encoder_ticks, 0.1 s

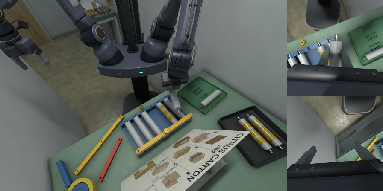R joints 15 -2 -4 101 -20 75 -15, 341 -391 1129, 0 0 -100, 0 100 0, 110. L joints -1 28 -3 109 -19 60 21, 369 226 960, -28 -2 -96, -13 99 1, 31. Torso joints 563. Base. Camera 810 135 1454, -63 -8 -78, -1 100 -9
2222,2024,2008,3197,1824,2904,1880,110,2035,2370,2014,3291,1826,2736,2286,31,563,0,0,2048

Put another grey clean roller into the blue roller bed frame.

2222,2024,2007,3197,1824,2905,1879,110,1992,2417,2017,3252,1889,2729,2416,0,563,0,0,2048
